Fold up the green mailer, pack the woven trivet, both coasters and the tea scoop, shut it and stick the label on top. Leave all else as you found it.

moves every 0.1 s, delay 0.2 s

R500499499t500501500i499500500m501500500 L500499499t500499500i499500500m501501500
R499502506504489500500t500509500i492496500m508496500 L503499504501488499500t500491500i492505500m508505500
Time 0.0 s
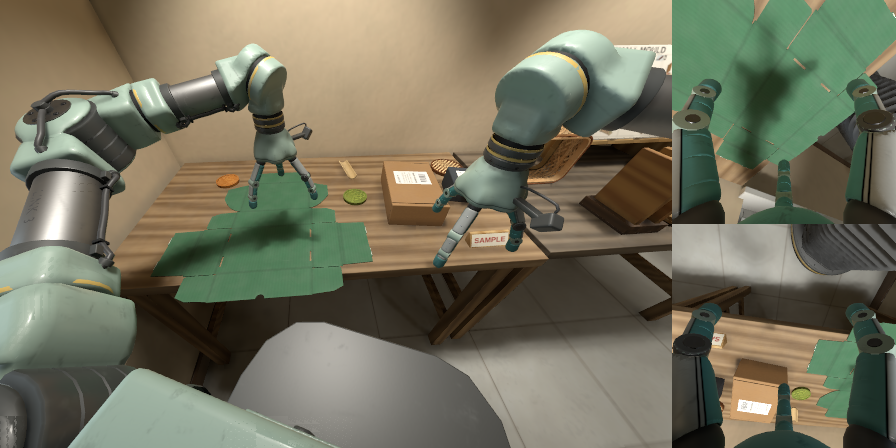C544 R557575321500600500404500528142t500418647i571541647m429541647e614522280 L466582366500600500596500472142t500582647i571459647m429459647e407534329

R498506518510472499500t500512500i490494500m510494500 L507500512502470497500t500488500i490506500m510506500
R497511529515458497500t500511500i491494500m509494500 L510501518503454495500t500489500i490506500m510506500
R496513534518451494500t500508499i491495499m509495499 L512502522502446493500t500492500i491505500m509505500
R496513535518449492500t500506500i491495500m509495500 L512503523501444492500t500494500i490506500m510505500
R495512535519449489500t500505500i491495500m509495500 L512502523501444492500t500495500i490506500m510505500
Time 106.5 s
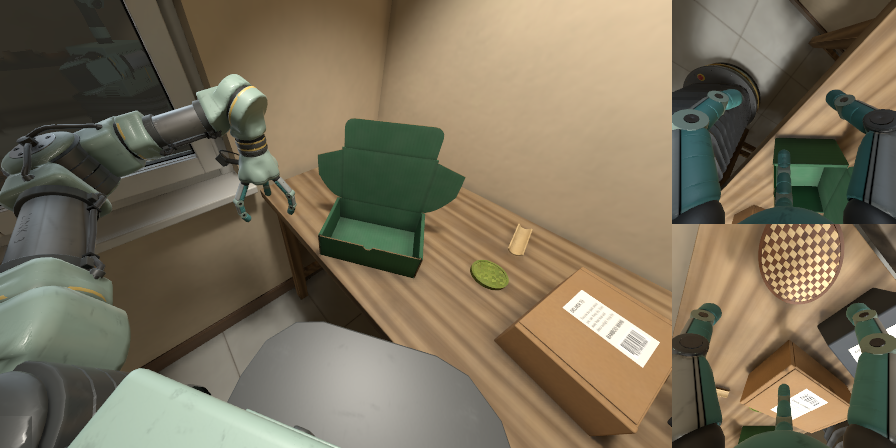C544 R677594283499600500427499432142t500418646i571541646m429541646e642538222 L456591362500600500475500597103t500560646i552470647m449471646e397544325

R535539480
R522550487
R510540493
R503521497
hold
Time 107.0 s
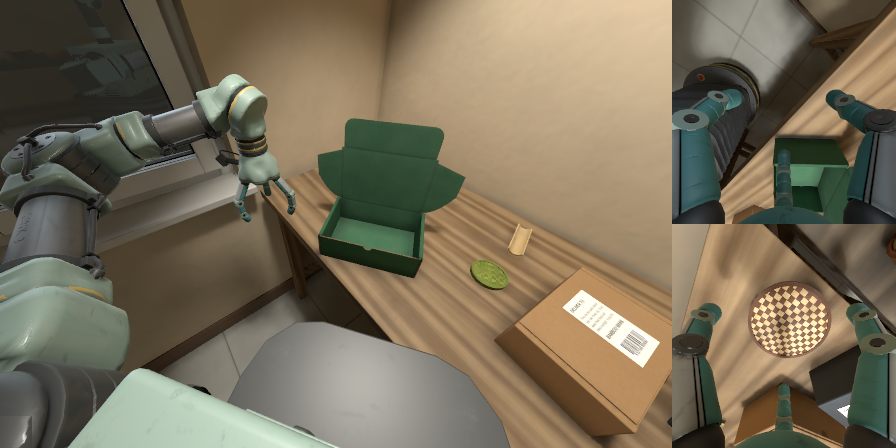C544 R692610275499600500427499432142t500418646i571541646m429541646e643545225 L456591362500600500475500597103t500560646i552470647m449471646e396544325

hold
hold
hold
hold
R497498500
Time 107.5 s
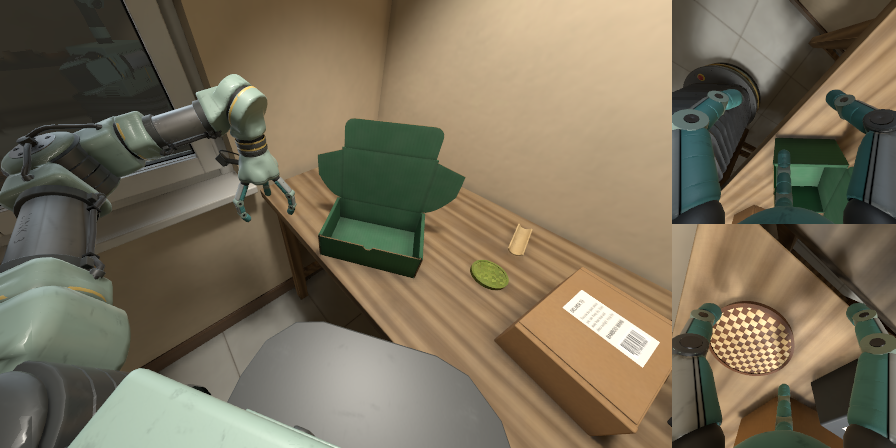C544 R693612275500600500427500432142t500418646i571541646m429541646e643545225 L456591362500600500475500597103t500560646i552470647m449471646e397544325

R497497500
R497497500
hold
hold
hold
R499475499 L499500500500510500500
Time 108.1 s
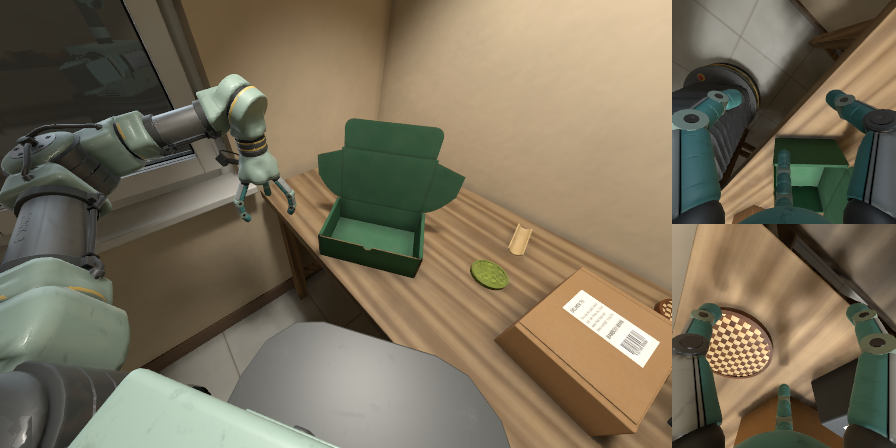C544 R692611275500600500427500432142t500418646i571541646m429541646e643545225 L456591362500600500475500597103t500560646i552470647m449471646e397544325

R496454500500502500500 L499500500500519500500
R486445502500510499500 L499500500500518499500
R473455504500521500500 L498500500500511499500
R461472506500531500500
R454485508500538500500
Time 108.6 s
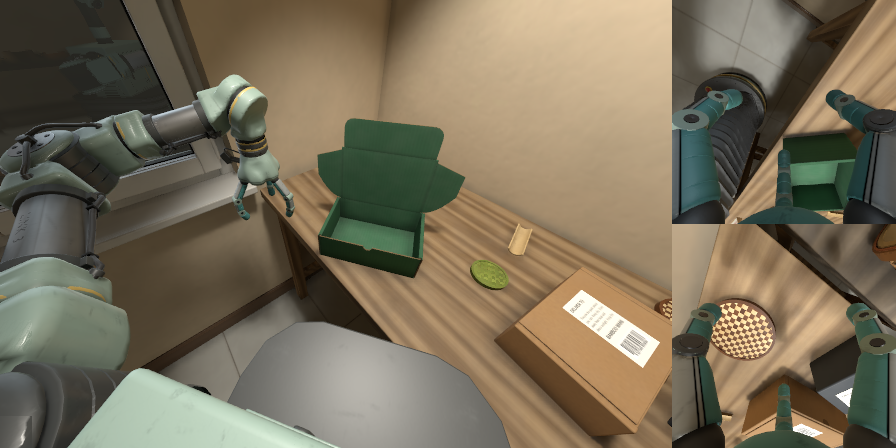C544 R689597276500600500420500440142t500418646i571541646m429541646e643540222 L456591362500600500493500600103t500560646i552470647m449471646e396543325

R451493509500541500500
R450495510500542500500
R449495510500542501500
R449495510500543501500
R449495509500543501500
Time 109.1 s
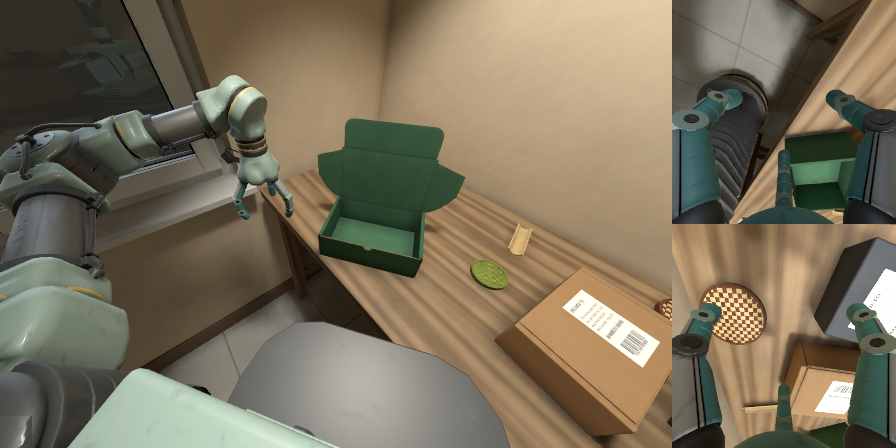C544 R668593281501600500400501495142t500418646i571541646m429541646e643542215 L456592362500600500494500600103t500560646i552470647m449471646e396544325

R452495509500541501500
R466496505500529501500
R482498502
hold
hold
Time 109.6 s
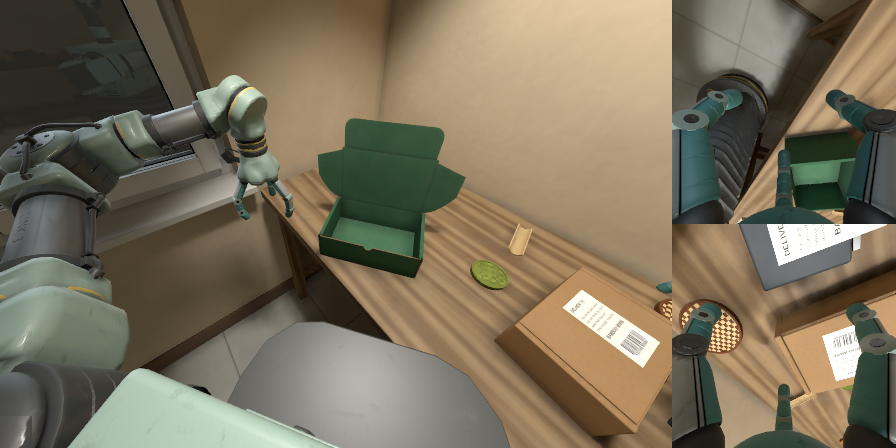C544 R651592284500600500410500544142t500418646i571541646m429541646e643543214 L456592362500600500494500600103t500560646i552470647m449471646e397544325

hold
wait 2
L498499499
L497500499
hold
hold
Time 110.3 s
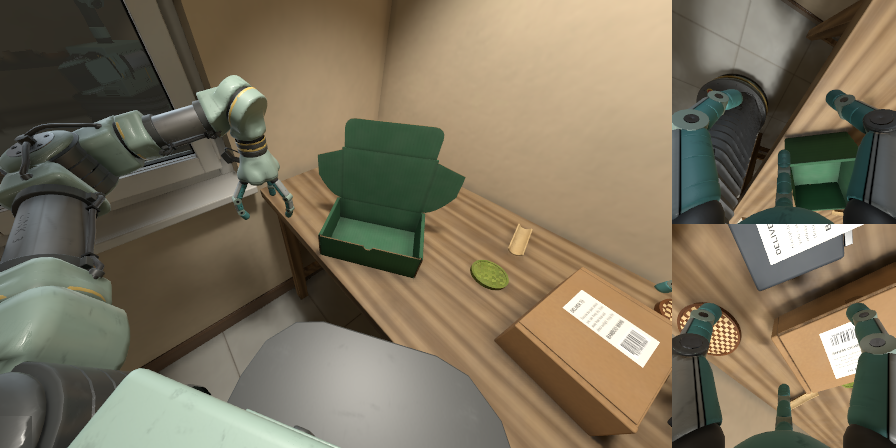C544 R651592284500600500410500544142t500418646i571541646m429541646e643543214 L455592362500600500494500600103t500560646i552470647m449471646e396544325

hold
B500500501
B498498511
B495494528
R499498499 B492489545
B490487555
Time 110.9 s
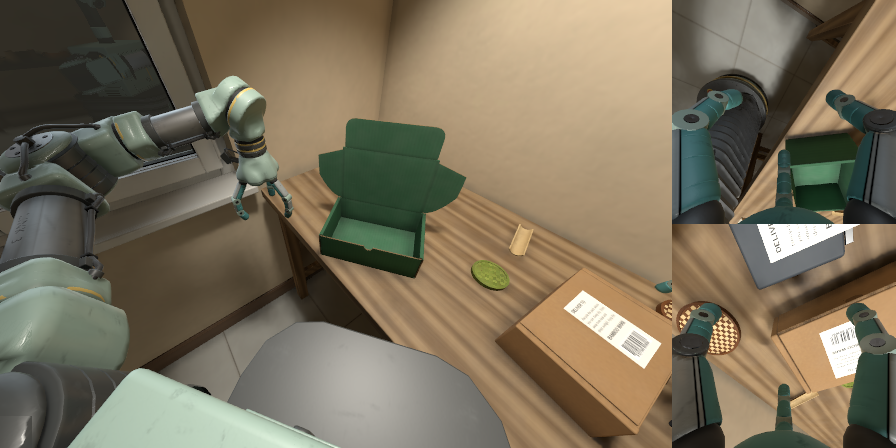C544 R651592284500600500410500544142t500418646i571541646m429541646e644543215 L455592362500600500494500600103t500560646i552470647m449471646e395544322

B489487557
L500499499 B490488550
B493491537
B497496519
hold
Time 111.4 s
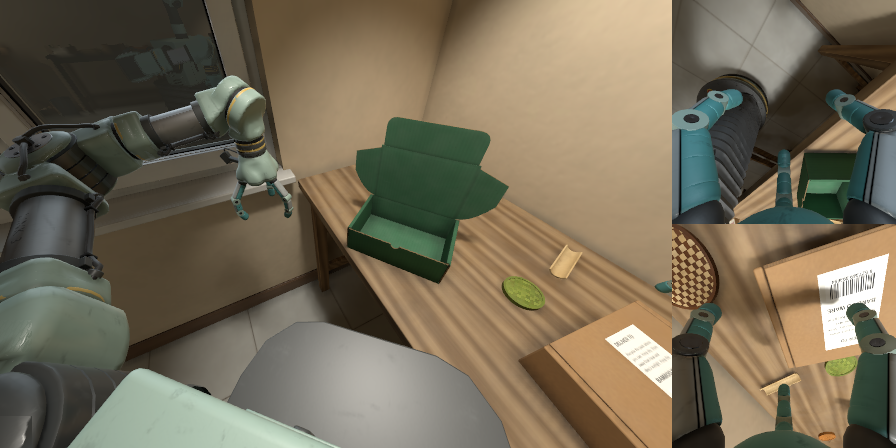C544 R651592284500600500410500544142t500418646i571541646m429541646e644543216 L455592362500600500493500600103t500560646i552470647m449471646e395544324

hold
hold
hold
hold
hold
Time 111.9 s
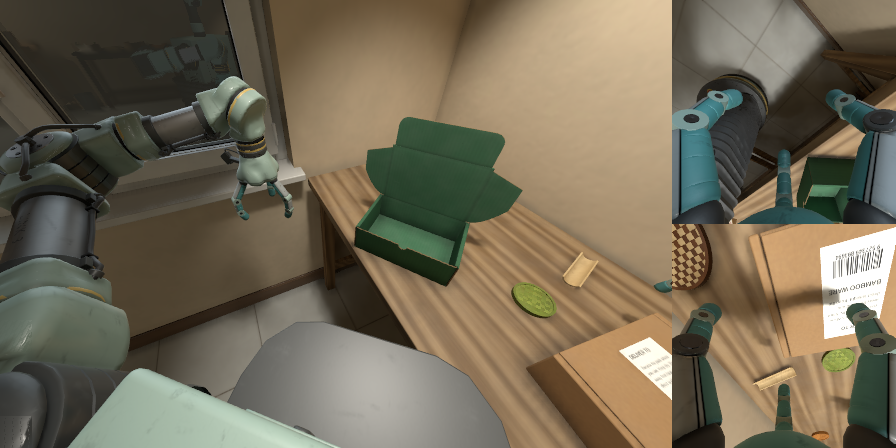C544 R651592284500600500410500544142t500418646i571541646m429541646e643543214 L455592362500600500494500600103t500560646i552470647m449471646e396544324

hold
hold
R518499490500501500500
R537500480
R551502472500502500500
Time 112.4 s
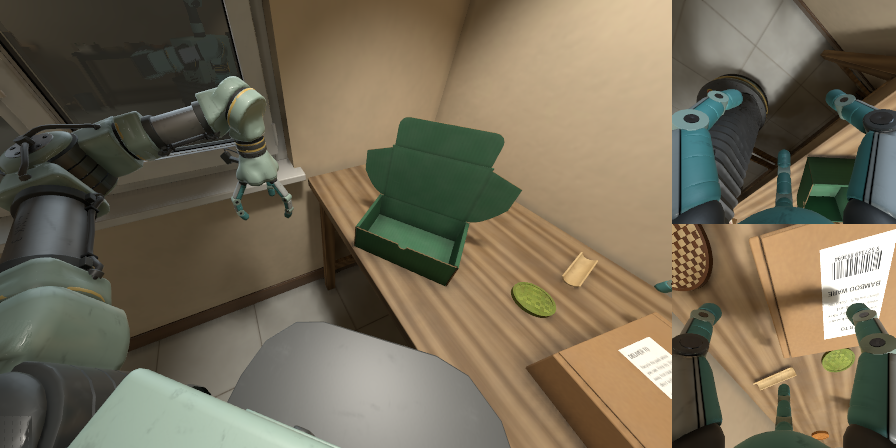C544 R653592283500600500410500544142t500418646i571541646m429541646e643543214 L455592362500600500494500600103t500560646i552470647m449471646e396544324

R555502470500502500500
R555502470500503499500
R555501471500503499500
R554501471500503499500
R554503472
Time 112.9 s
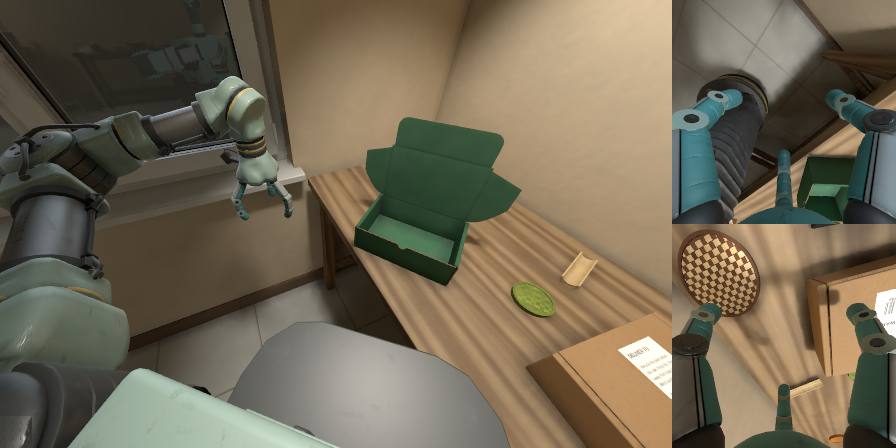C544 R676593272499600500412499547142t500418646i571541646m429541646e643545210 L455592362500600500494500600103t500560646i552470647m449471646e396544325

R548513475500502499500
R539526479
R527541484
R517548490500501499500
R508537494
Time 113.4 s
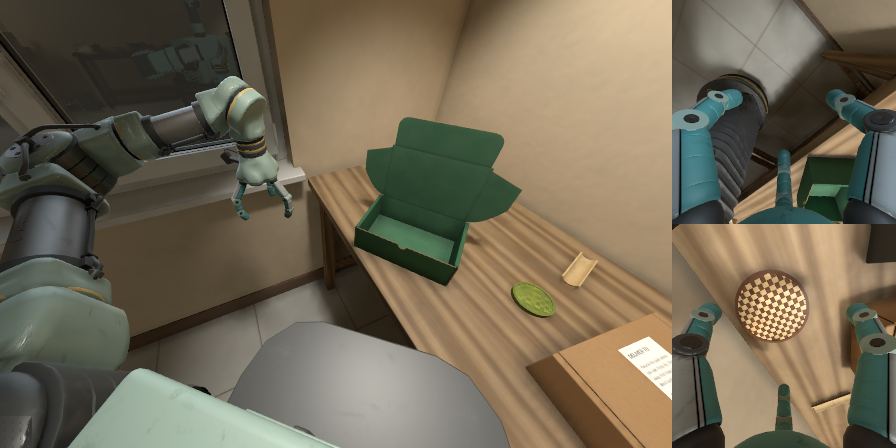C544 R696602262499600500413499550142t500418646i571541646m429541646e643546215 L455592362500600500494500600103t500560646i552470647m449471646e396544325

R502519497500501499500
hold
hold
hold
R500508500
